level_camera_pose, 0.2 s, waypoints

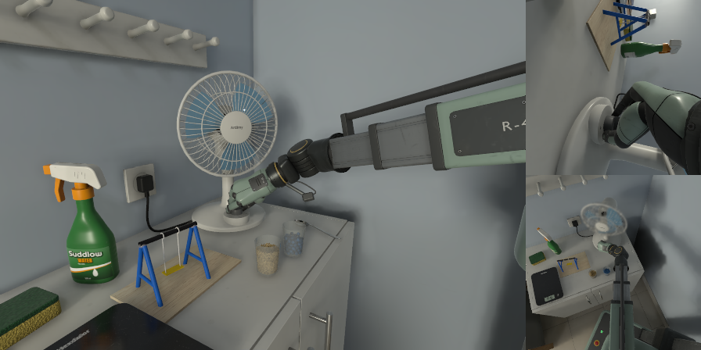R -68 285 727, -43 67 60, -81 1 -59, 13, tips 16 28 124, 15 67 125, 7 45 63, -10 43 56. Camera 334, 0 25 97, 100 0 0
R483571432457567560419501441013t500500500i500500500m500500500r500500500

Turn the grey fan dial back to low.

R483571432457567560419500441000t503521493i504477491
